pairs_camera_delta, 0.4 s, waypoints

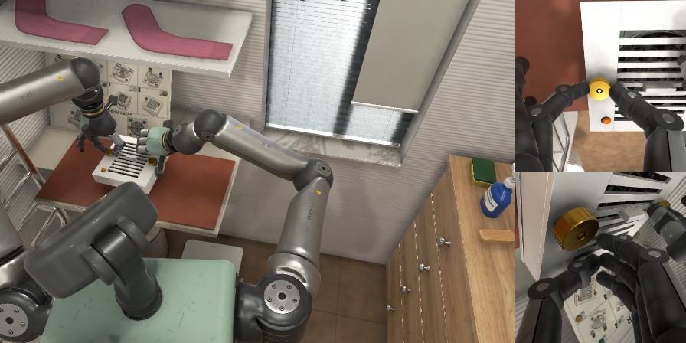R -318 -78 1111, -65 0 76, -75 -15 -64, 0, tips 0 -8 144, 23 5 147, 0 6 148, -23 1 146. L -421 -62 1097, -3 63 78, 94 28 -20, 19, tips 0 18 144, 23 -77 145, 0 -18 147, -23 -78 145. Base. Camera 944, 2 -63 -77

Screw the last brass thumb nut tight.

R: position x=-1 y=+4 z=+5 rotation rx=+0.1 ry=+0.5 rz=-0.4 thumb thumb_x=+0 thumb_y=+2 thumb_z=-1 index index_x=+0 index_y=-3 index_z=-2 middle middle_x=+0 middle_y=-3 middle_z=-1 ring ring_x=+0 ring_y=+1 ring_z=+0 | L: position x=+0 y=-1 z=+0 rotation rx=+0.0 ry=-1.4 rz=-1.6 grip=+3 thumb thumb_x=+0 thumb_y=+2 thumb_z=+0 index index_x=+0 index_y=-1 index_z=+0 middle middle_x=+0 middle_y=-2 middle_z=-1 ring ring_x=+0 ring_y=+0 ring_z=+0 | base forward=+0 left=+0 turn_left=+0.0
